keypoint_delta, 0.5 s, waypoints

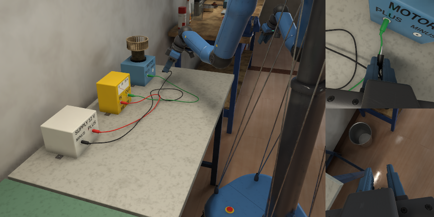R 586 559 1781, -16 87 47, 95 0 32, 28. L 13 642 1562, -45 89 4, 10 0 100, 11. Base. Camera 733, -1 49 87, 100 1 0

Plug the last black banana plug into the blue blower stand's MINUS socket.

R500500500 L478524552509500514502500538 B500500500
